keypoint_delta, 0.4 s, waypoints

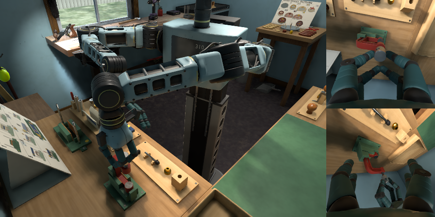R -120 464 545, 22 77 -60, 93 -35 -11, 112, tips 19 -66 131, 19 66 131, -19 66 131, -19 -66 131. L -123 456 403, 0 100 0, 78 0 -62, 20, tips 19 17 130, 19 -19 131, -19 -6 126, -19 5 127. Base. Camera 657, 0 57 82, 100 0 0

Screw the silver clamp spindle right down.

R500499500500500499501501499t500500500i500500500m500500500r500500500 L495501519461500501535500500t500487495i500523491m500507497r500493497 B501500500
